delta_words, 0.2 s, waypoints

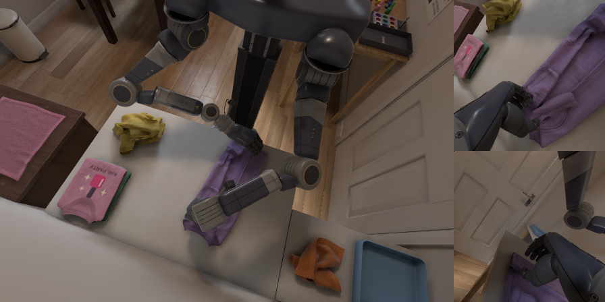R 172 783 374, 46 85 -25, 75 -53 -40, 25, tips 15 27 124, 21 67 125, 4 67 126, -13 67 122, -27 69 109. L -7 765 92, 34 90 -26, 71 -43 -56, 33, tips 15 -23 124, 21 -71 125, 4 -71 125, -13 -72 122, -28 -74 109. Base. Camera 1615, 7 91 41, 100 -7 0

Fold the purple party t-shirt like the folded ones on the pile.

R left 14 up 11 away 3 tipaway 2 tipleft 3 open 7t500496500i500503500m500503500r500503500l500503500 L right 1 up 18 near 3 tipaway 2 ccw 3 tipleft 4 open 7t500503500i500497500m500497500r500497500l500498500 B500500500
